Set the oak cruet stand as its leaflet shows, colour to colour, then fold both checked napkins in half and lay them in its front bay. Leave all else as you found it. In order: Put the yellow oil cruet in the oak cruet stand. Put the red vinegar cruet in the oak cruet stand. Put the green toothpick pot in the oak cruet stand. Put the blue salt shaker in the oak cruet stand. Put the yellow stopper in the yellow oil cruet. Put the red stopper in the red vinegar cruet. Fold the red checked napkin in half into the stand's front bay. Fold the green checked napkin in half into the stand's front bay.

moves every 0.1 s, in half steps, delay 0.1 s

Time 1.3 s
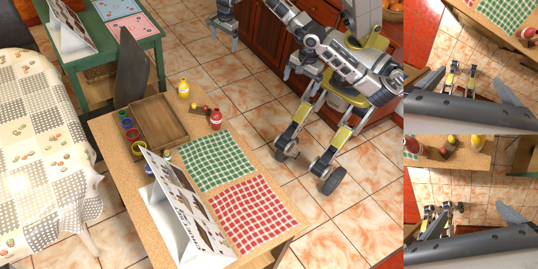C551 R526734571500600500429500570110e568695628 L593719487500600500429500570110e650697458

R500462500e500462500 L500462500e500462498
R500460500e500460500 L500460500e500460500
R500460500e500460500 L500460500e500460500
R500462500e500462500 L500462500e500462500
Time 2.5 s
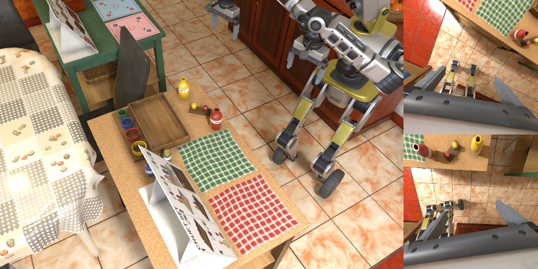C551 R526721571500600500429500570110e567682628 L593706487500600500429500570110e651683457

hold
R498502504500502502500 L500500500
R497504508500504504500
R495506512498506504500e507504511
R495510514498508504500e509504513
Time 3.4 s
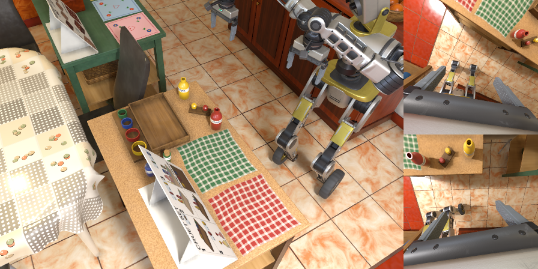C551 R524725575493600498436497577110e570686633 L593706487500600500429500570110e651683457

R493522511495510508500e508522519
R491524507493510509500
R492526503493510509500
R494530497493508509500e503532514
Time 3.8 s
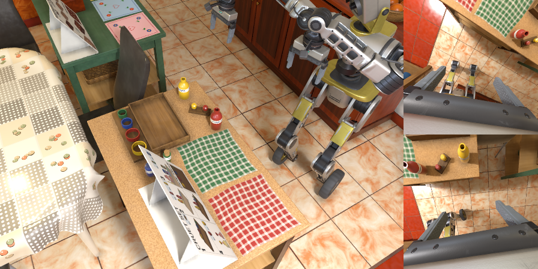C551 R522730577486599494442497582110e572691637 L593706487500600500429500570110e651683457

R495530489491506509500e501538514
R496528482491506509500e497540510
R498526476491504511500e497538508
R501524468489500511500e496534504
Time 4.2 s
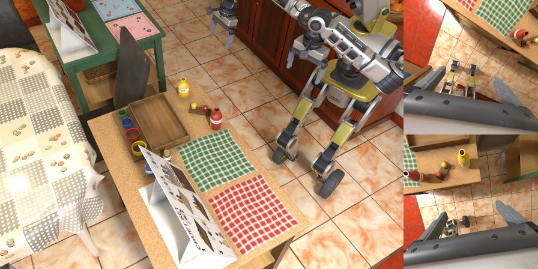C551 R521737574478597488446498584110e571699640 L593706487500600500429500570110e651683457

R502522460489498511500e494530501
R502518454489498511500e488528495
R505514450489496513500e488526495
R507508448489494513500e485524491
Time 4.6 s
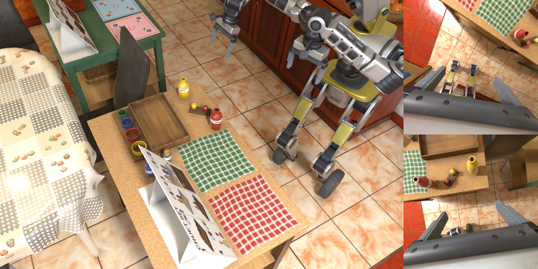C551 R522741564470593480444500583110e569705639 L593706487500600500429500570110e651683457

R509504447487494513500e485520489
R511500445487494513500e483516486
R513496445489492513500e485512487
R515492447491490513500e485508485
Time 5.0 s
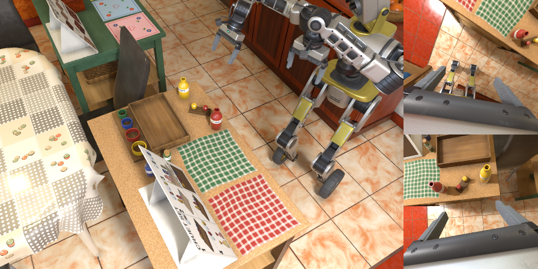C551 R524741552462588470440502580110e566709636 L593706487500600500429500570110e651683458

R517490451491490511500
R516490455491492511500
R516490459491492511500
R513488465493492509500
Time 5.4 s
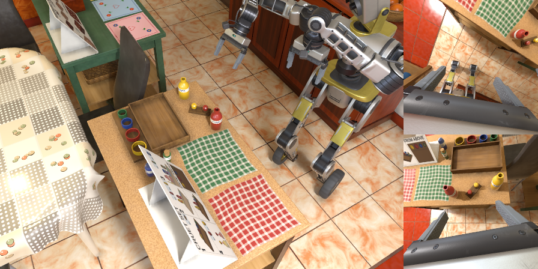C551 R528739542457582462435501576110e563710633 L593706487500600500429500570110e651683458

R513490471493492509500e491500489
R512490475495494508500e493498491
R512492479495496506500e493498491
R507494485496496504500e495500493
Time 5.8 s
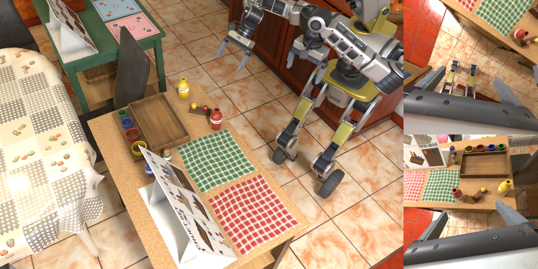C551 R530736537454578457432500573110e561711630 L593706487500600500429500570110e651683457

R505498490498496504500e500490500 Le500500502
hold
hold
R500500500
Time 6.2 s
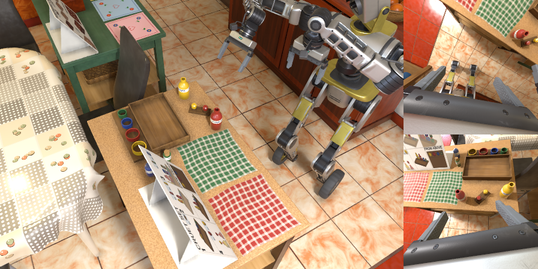C551 R531736535454576455430500572110e561709630 L593706487500600500429500570110e651683457

hold
hold
L497510494495502506500e511494493
L493524487489506511500e521490486
L490536479482510516500e532490479
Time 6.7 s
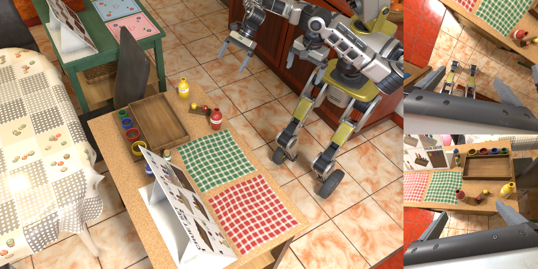C551 R531736535454577455430500572110e561709630 L592708486497600497430500571110e653682456

L488544473480512522500e534494475
L487550471480512524500e535504471
L485550470479512526500e529516471
L485548472477512526500
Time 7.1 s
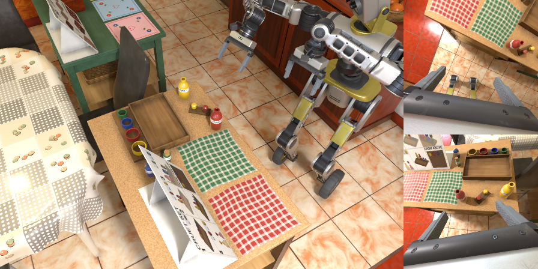C551 R531736535454577455430500572110e561710630 L590718481480597484436500577110e660682450

L485548472479512526500
L485548470479512528500
L486548473481514528500
L488542477484512525500
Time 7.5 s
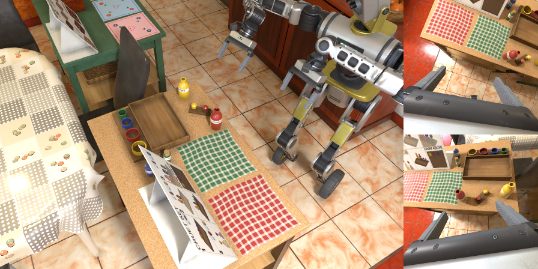C551 R531736535454577455430500572110e561710630 L586728474459587472443500582110e665688444

L490534481486510521500
L491524487491506515500
L495516493495504510500
hold
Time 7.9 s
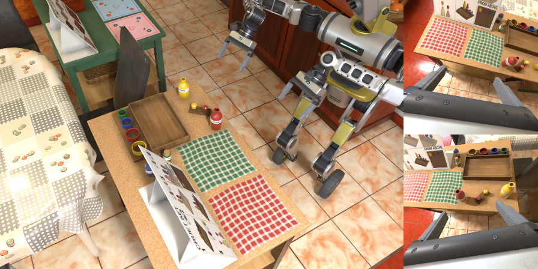C551 R531736535454577455430500572110e561710630 L584735471446578468449500586110e668692441

L500502498
L500500498500500500500
L500500500
hold
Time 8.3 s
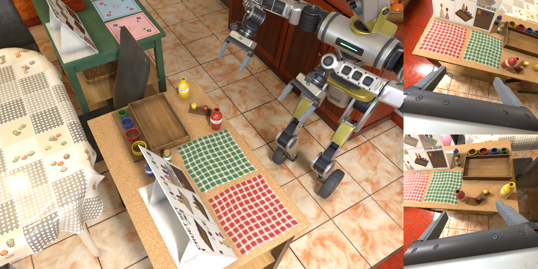C551 R531736535454577455430500572110e561710630 L584736471445577468449500586110e669693441

hold
B504500500
B514500502
B528500504
B542500506
B553500507
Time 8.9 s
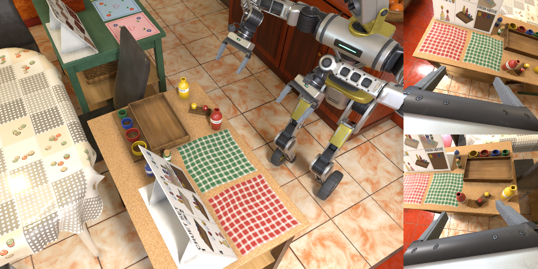C551 R526736529454576455430500571110e553710622 L579735465445577467449500586110e662693433

B559501508
B559501508
B555500507
B547500506
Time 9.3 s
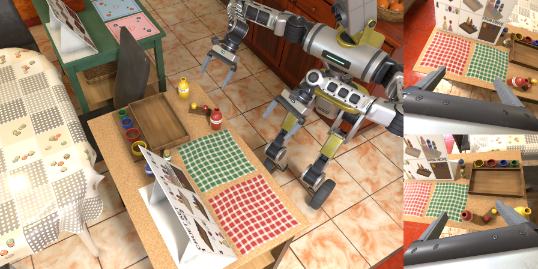C551 R509736507455577454428500569110e534710601 L564736444446577466447500585110e648693415

B536500505
B522500503
B509500499
B509500487
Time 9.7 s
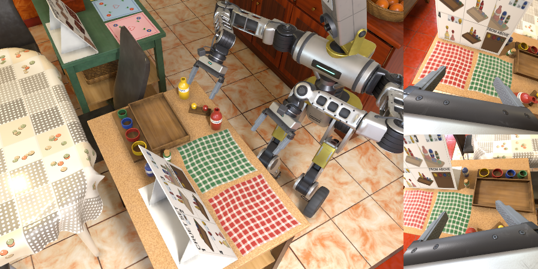C551 R499736495456577453427500569110e526710591 L555736433446577465446500584110e641693407

B520500469
R496502500 B534499453
L494504497 B542498443
R498502502 B543497441
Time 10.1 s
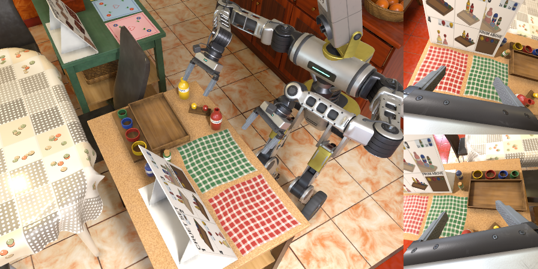C551 R491736503451577458435500576110e527710596 L540735435443577471455500589110e618693398

B539498446
B530499459
B517500477
R504498498
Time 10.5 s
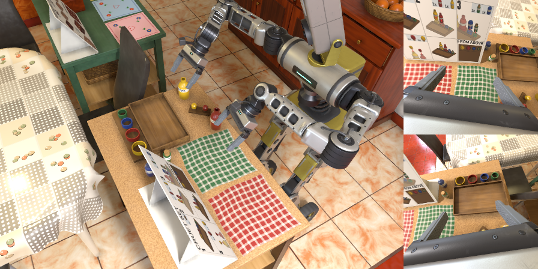C551 R478736514446577466446500584110e528710600 L517736439440577480468500595110e593693393

L504498500
R502498498
hold
hold
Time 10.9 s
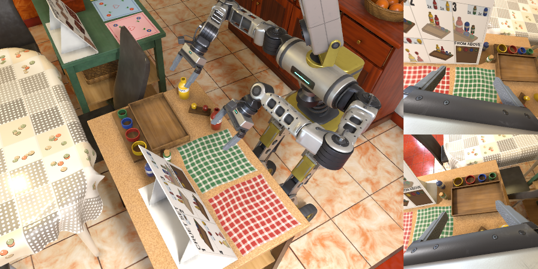C551 R479736514446577466447500585110e528710600 L517735439439577480468500595110e594693393

hold
R501510512500514500468
R502524524500530500500
R504538541500546500500
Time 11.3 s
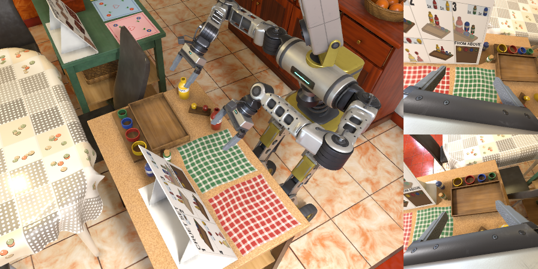C551 R479737515443577470453500588086e528710600 L517736439439577480468500595110e594693393

R505546551500558500500
R507550557500566500500
R507552557500568500500
R509552557500568500500
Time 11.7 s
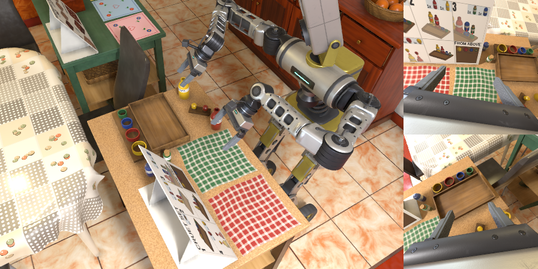C551 R480747526436576497495500600078e526711599 L517736439439577480468500595110e594693393

R511552557500566500500
R513552557500566500500
R513550555500566500500
R514544547500558500500
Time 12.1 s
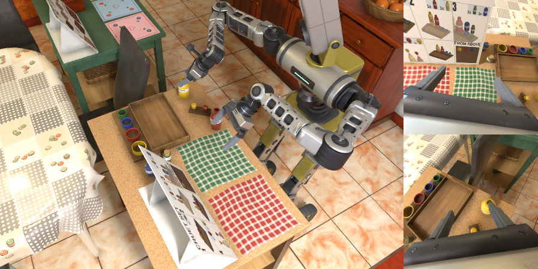C551 R482759539442577528543500590078e522714595 L517736439439577480468500595110e594693393

R512536539500548500500
R509526529500534500500
R504518518500522500500
R503508508
